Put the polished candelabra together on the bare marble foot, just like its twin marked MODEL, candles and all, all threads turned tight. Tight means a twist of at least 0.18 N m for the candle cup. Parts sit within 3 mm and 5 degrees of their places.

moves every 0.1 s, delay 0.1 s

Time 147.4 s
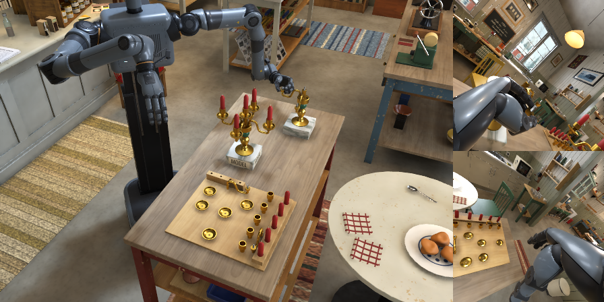C540 R442697545499600500531500405096t517487622i529606623m506607625r482607621e349674580 L571752675473507404405514528017t517471623i525438624m506437625r486457556e530677708

L504499517t500503500i501494500m500493499r500500506
L503500515i500499500m500498500r500501506
L502499509t500499500m500501500r500501505
Lm500502501
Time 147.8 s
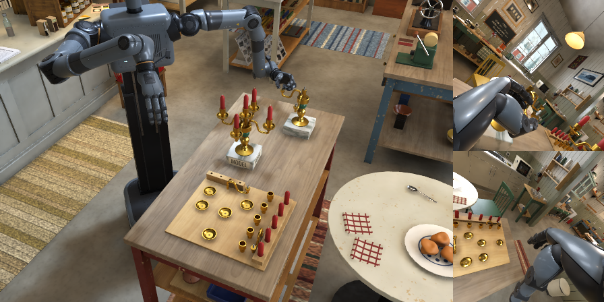C540 R442697545499600500531500405096t517487622i529606623m506607625r482607621e349674580 L572752682473507404405514528028t517475623i526431624m506430624r487459564e530679709

L500500500r500501502
hold
L500499500501501500500t500499501i500501501m500502500
L503496498504505499500t500498500i500500501
L507493496507510498500t501493499i500503500m500504499r500499498
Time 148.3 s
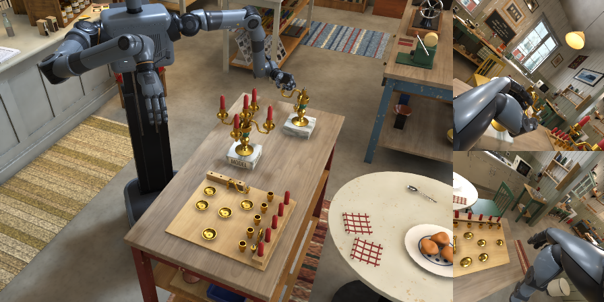C540 R442697545499600500531500405096t517487622i529606623m506607625r482607621e349674580 L573752682473507404405514528026t517474623i525432624m506432625r487460566e530679709

L508491494510516496500t500499500i500501500m500501500r500499500
L508490494513521494500r500500501
L508490494515523492500
L508491494515523491500
